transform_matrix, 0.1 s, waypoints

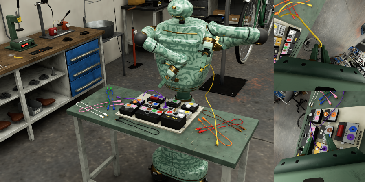R 342 -10 1028, 54 -44 -72, -82 -45 -34, 40. L 467 321 1262, 59 2 -80, 75 33 57, 11. Base. Camera 1938 888 1877, -75 -51 -43, -54 84 -5
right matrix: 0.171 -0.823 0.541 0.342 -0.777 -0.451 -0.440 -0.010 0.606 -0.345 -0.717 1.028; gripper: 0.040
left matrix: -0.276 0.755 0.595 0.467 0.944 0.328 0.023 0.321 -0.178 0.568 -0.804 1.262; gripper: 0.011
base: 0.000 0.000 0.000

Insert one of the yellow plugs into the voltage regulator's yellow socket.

right matrix: -0.001 -0.846 0.534 0.343 -0.816 -0.309 -0.490 -0.022 0.579 -0.436 -0.689 1.040
left matrix: -0.424 0.760 0.492 0.459 0.894 0.439 0.092 0.312 -0.147 0.479 -0.866 1.227; gripper: 0.000
